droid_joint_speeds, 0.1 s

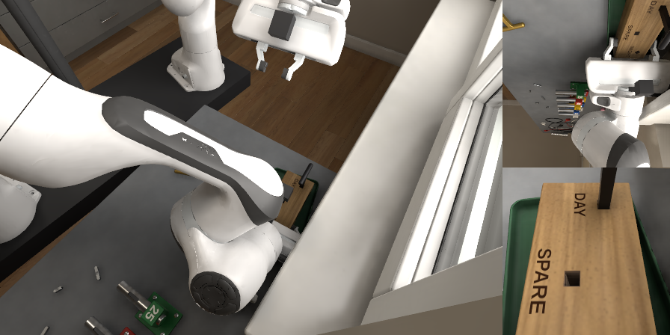R joints 24 40 6 100 65 46 58, 617 50 31, -13 72 -68, 98 18 0, 70. L joints -32 -32 37 146 70 68 -108, 478 191 279, 17 -68 -72, 97 23 0, 36. Camera 725 -170 619, -34 42 -84, 76 65 1

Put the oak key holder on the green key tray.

[0.01, 0.00, -0.01, -0.01, -0.02, 0.00, 0.02, 0.00, 0.00, 0.00, 0.00, 0.00, 0.00, 0.00, 0.00, 0.54]
